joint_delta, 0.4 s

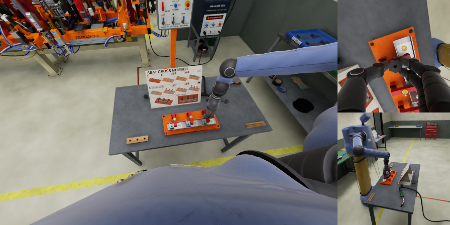R joints 90 61 -117 125 -67 -15 -8, 539 -356 106, 0 1 -100, -93 35 0, 24, tips 0 -23 175, 15 24 177, -15 24 177. Torso joints 863. Base. Head -8 58. Camera 124 -19 844, 52 -7 -85, -14 -99 -1

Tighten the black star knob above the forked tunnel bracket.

R488506520501489499951486t500517493i500486495m500485495 T498
